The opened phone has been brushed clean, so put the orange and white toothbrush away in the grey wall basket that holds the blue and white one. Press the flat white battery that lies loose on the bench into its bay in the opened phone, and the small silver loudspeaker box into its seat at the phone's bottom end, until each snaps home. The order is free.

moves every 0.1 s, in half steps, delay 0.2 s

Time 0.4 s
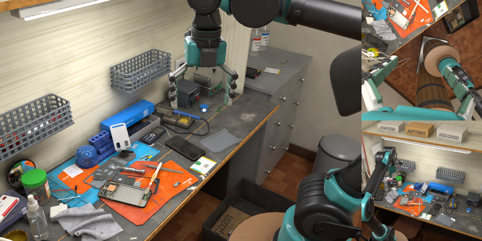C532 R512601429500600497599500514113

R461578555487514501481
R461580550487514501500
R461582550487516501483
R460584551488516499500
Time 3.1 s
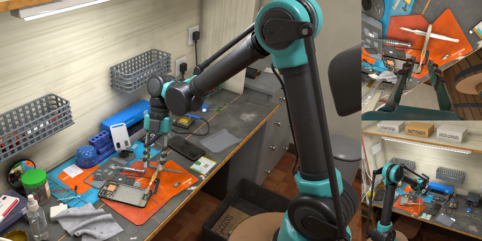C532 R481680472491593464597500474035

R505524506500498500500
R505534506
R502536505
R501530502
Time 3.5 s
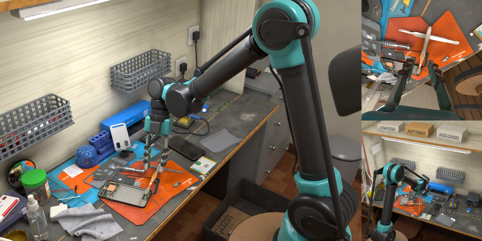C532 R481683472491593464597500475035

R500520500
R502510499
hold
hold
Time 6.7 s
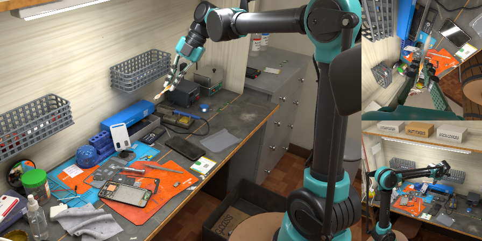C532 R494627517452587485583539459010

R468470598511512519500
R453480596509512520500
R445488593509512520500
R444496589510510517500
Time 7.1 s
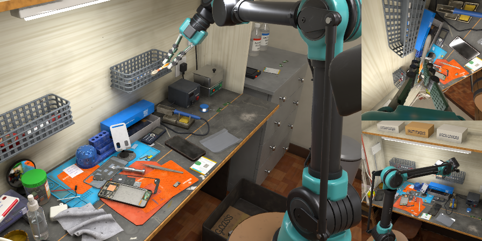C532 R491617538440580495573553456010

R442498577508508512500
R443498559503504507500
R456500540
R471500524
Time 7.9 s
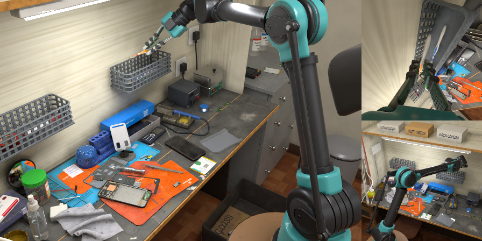C532 R471616564430571504562564455010

R497516503498500495500
R493536510492500488500
R489550514486500480500
R487554515481500473500
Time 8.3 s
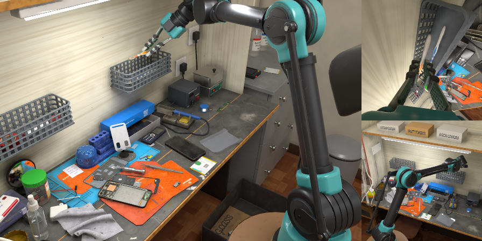C532 R471619565432573503564561454010

R485550511480500472500
R488542508481500473500
R492532506482500475500
R494528505484500479500
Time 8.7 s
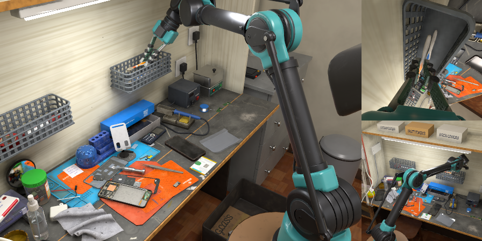C532 R468631568447585492574541446010

R496522502489500485500
R499514498493500490500
hold
R501498497499500498500
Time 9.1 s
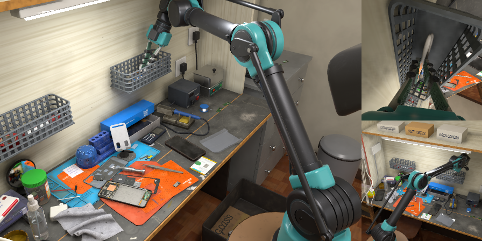C532 R466637569460590483578524443010

hold
hold
R502496499500500500514
R502496499500500500512
hold
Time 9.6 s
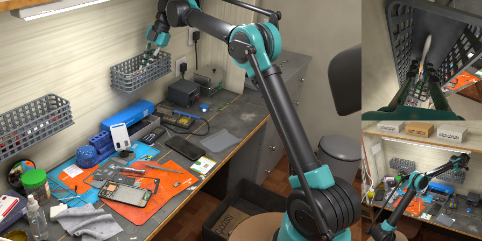C532 R466638569461590482579522443010

R501496497
hold
hold
hold
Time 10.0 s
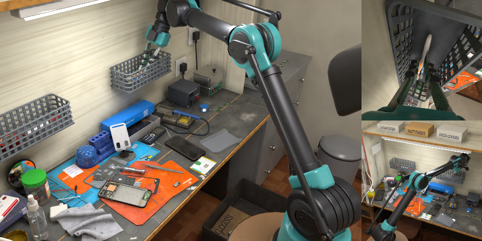C532 R466638569461590482579522442018

hold
hold
hold
R501488497505500506500
R503476497508500514500
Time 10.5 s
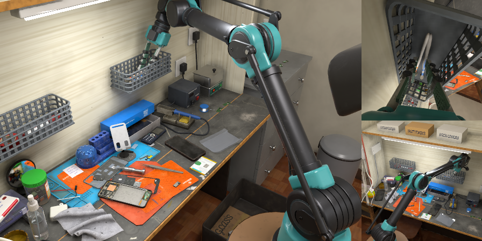C532 R466638569461591482579522442022

R510464493514500520500
R512458492519500527500
R514454487521500528500
R515448484522500529500
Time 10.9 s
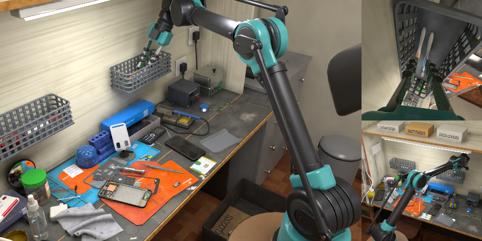C532 R467634568453588488576533444022

R525436478522500529500
R539430469520498526500
R548454456516486510500
R557484448512476492500
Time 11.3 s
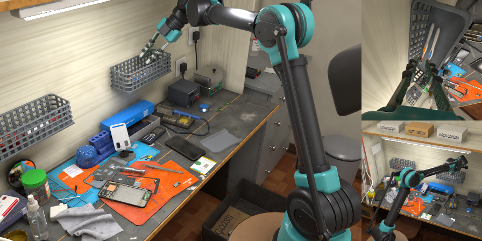C532 R470623565435576501566557452022

R560502438511470486500
R560510433510468484500
R559518436510468482500
R555526438510468482508
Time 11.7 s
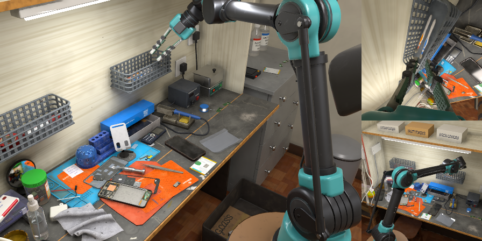C532 R482617554435576499572562469022

R551536437511468482500
R548542436511468482517
R542552437510468482500
R537560441510470482526
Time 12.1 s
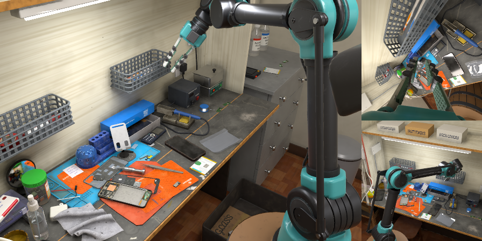C532 R494624540445583492584554493022

R536564444511470482500
R536566444511468482520
R535564442510468482500
R538562443510470482513
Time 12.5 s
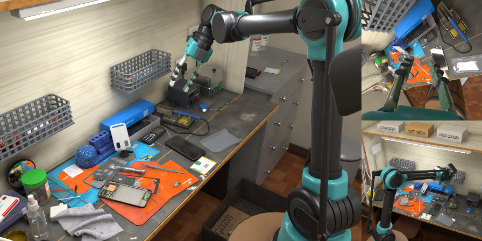C532 R503637527458590489588543518048

R536564444511470482500
R531566447512468483513
R528564446510468484500
R528562446510470482513
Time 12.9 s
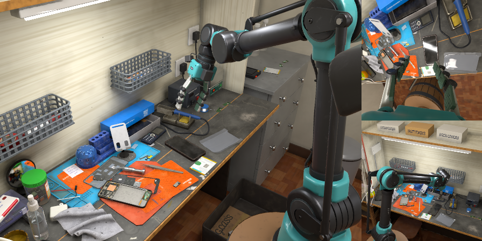C532 R510652515472595489586530542067

R530566445511470482500
R532568444510470484513
R530568445510470484500
R524568447510472484508
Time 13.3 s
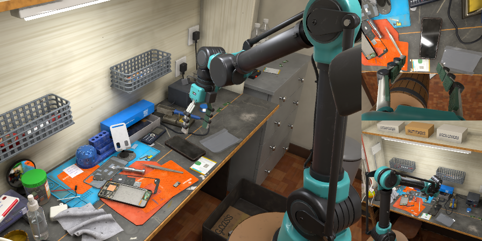C532 R517667503487599493576515563085

R520564458508476488500
R520558471505484491500
R512544483502492495500
R506530493
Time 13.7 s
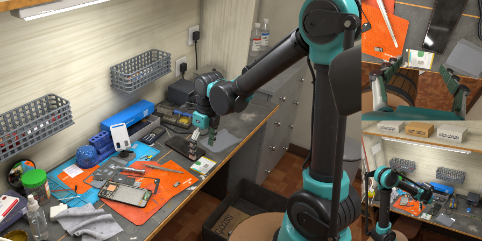C532 R522683492498600499562502579098

R501514497
hold
hold
hold
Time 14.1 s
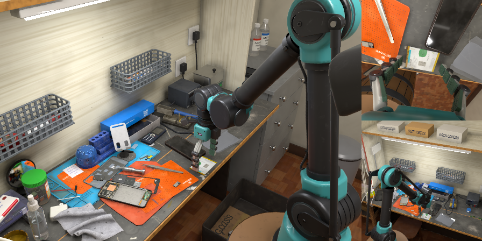C532 R524691490500600500559500581098

R502498499
R500502500
R499508503501500502500
R499510503
R498508501
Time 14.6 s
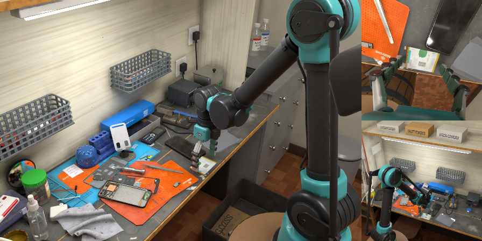C532 R524691490500600500559500581098

R497506499
R498506501
R500506500
R502504499
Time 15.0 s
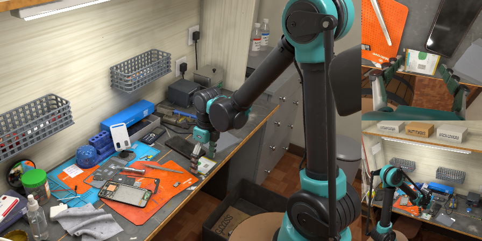C532 R523694491500600500559500581098

R501502497
R499502498
R500502500
R500504500
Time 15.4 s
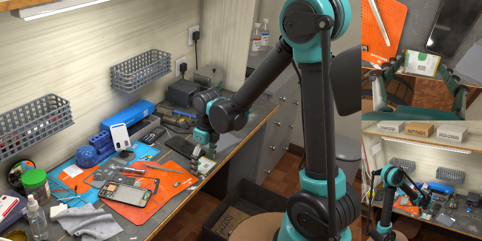C532 R523695491500600500559500581098

R500498500
hold
hold
hold
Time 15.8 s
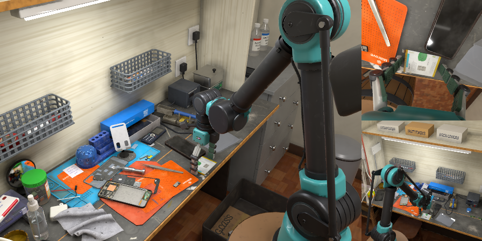C532 R523695491500600500559500581098

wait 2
R500498500500500500490
R500496500500498500490
R500496500500498500478
R502496499
hold
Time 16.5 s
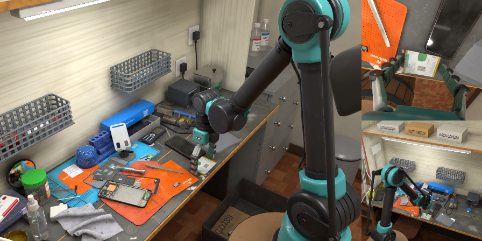C532 R523695491500600500559500581097

hold
hold
hold
hold
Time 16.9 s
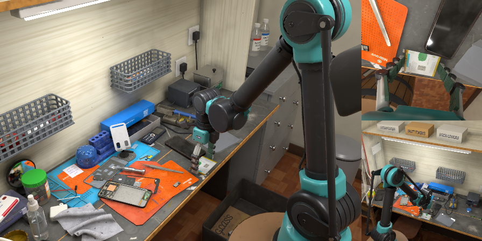C532 R523694491500600500558500581087

hold
hold
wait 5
R505492496
R508478494501502502500
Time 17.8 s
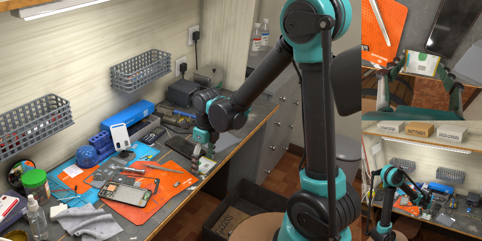C532 R523694491500600500558500581086

R500458489501506502500
R484446485500510500500
R465462476500520500500
R448486467500530500500
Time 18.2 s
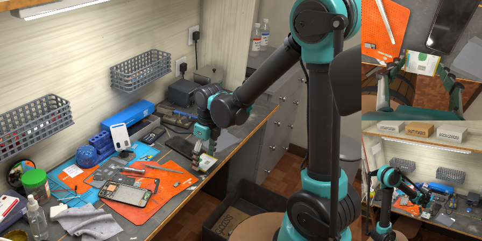C532 R523688489499600500561500579086

R441496461501534502500
R442496458501534502500
R440494459501536502500
R436494461499536503500
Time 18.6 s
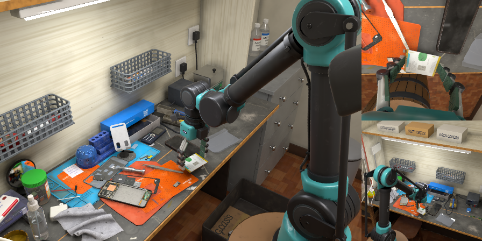C532 R512685482500600501577499563086

R436494461499534503500
R435496459499534503500
R437498458501536502500
R442498458501536502500
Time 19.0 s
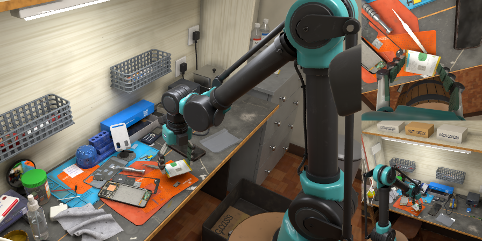C532 R497684474500600502591499540086

R442500458499534503500
R442500460499534503500
R440500464499534503500
R438500465499534503500
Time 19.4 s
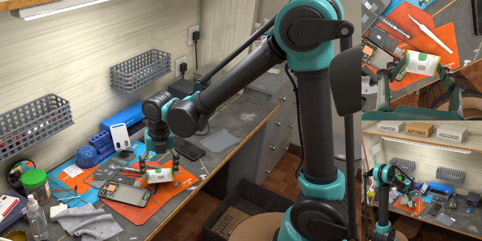C532 R484685465500600502599500514086

R440498464500534500500
R442496465500534500500
R451500465499532503500
R462506469499526503500
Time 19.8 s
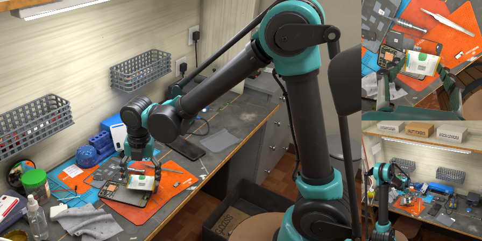C532 R470685457501600503599500487086

R477514478501516502500
R489518490
R498510495
hold
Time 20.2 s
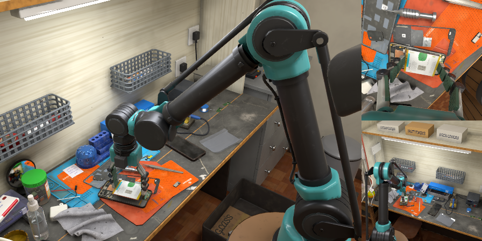C532 R462688451500600503596501471086

R502498499
hold
hold
hold
R503498501
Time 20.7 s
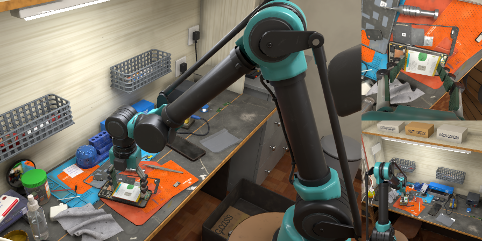C532 R462689451500600503596501471086

R503502501
R501506502498500501500
R501506502
R502504499
R502502499
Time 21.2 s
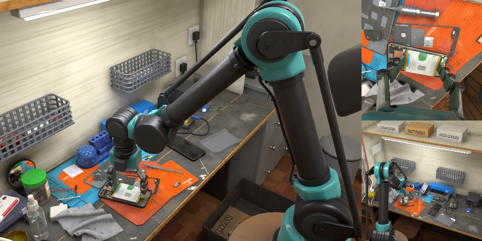C532 R462690451500600502596501471086

R502500499
R502496499
hold
hold
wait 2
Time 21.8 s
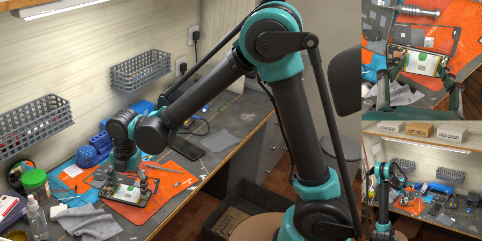C532 R462691451500600502596501471086

hold
R503496501
R504496500
R504496500
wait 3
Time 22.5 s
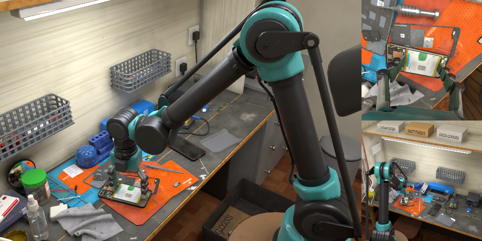C532 R462691452500600502596501471086

hold
hold
R501496497
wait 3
R502498499500500500514
R502498499500500500506
hold
hold
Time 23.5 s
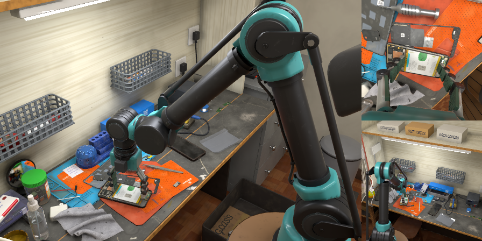C532 R462691451500600502596501471086

hold
hold
R502492499
R501486497502500499500
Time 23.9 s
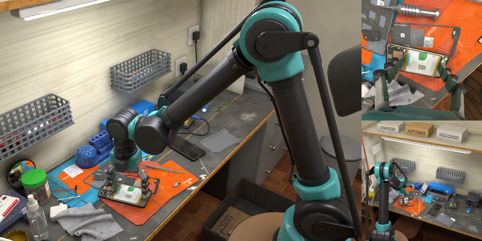C532 R462691451500600502596501471092

R502482495502500499460
R502482495500500500460
R503488497500500500460
R501494497
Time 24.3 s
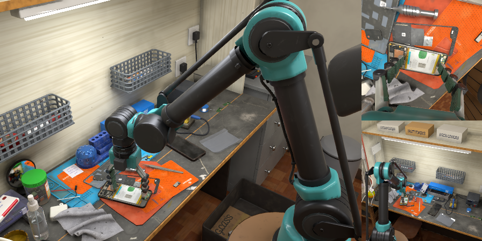C532 R462689451501600503596500471092

R502496499500500500460
R502496499500500500460
R502496499501500502469
hold
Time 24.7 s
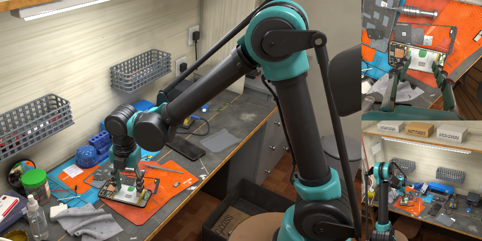C532 R462688451501600503596500471052

hold
R502498499
hold
hold
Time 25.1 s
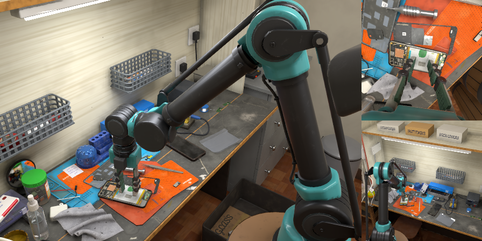C532 R462688450500600503596501471028

R502502499
R502506499
R500506500
R500504500
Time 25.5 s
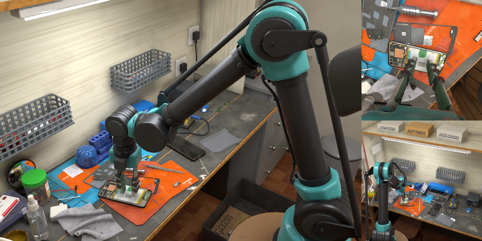C532 R462688450500600503596501471028

R502502499
R502502499
R502502499
R502504499
R502504499498502501500
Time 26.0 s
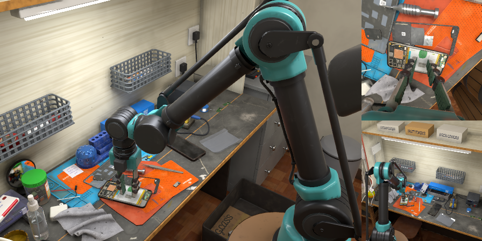C532 R462689451500600503596501471028

hold
R502504499500500500500
hold
hold
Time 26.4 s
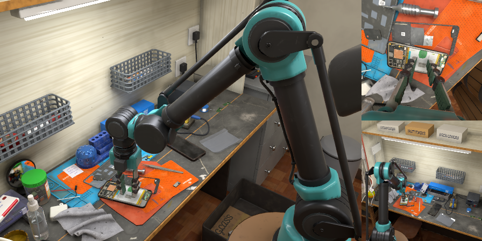C532 R462690451500600502596501471028

R503484501
R510466502500502500500
R542462514500510500500
R574466528498518501500
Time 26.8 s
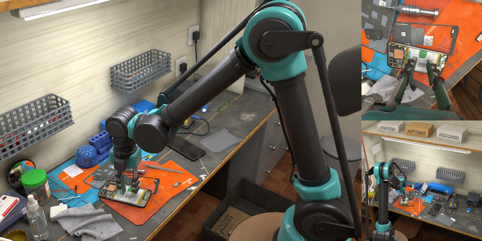C532 R462688451500600503596501471028

R591474536498522501500
R593482537500524500500
R594488534500524500500
R594492532497524499500
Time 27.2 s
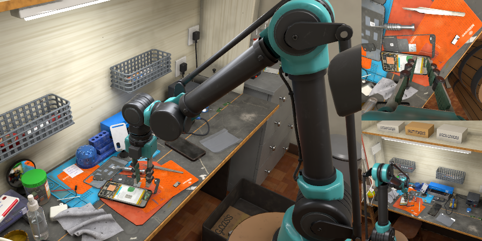C532 R476682456500600501592501460028

R580506527499520498500
R562524520499516498500
R536530512
R513526505
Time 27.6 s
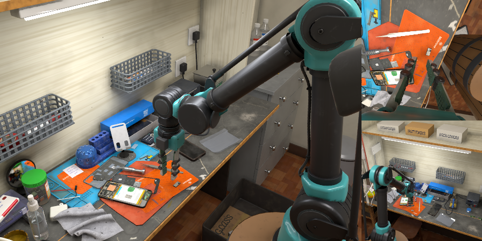C532 R495681463500600500583500444028

R502514499
R501502497502500499500
hold
hold
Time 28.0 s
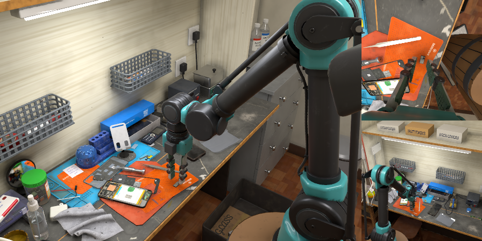C532 R500687465500600500581500441028

R500498500
R500502500
R501508497
R501510497
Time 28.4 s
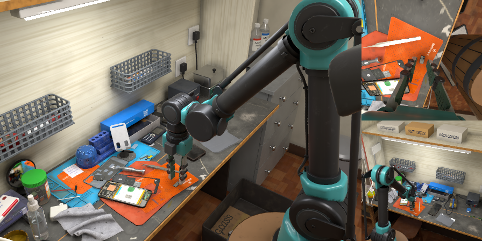C532 R500687465500600500581500441028

R499510498
R499508498
R501506497
R502506499
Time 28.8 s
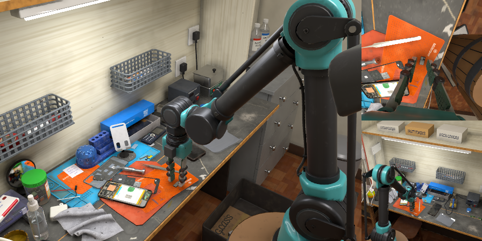C532 R499690464500600500581500441028

R500504500
R500504500
R501504497
R502498499
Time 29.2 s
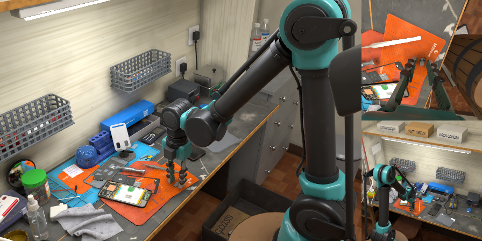C532 R499691464500600500581500441028

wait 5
R501498497500500500478
R501500497
R501502497
hold
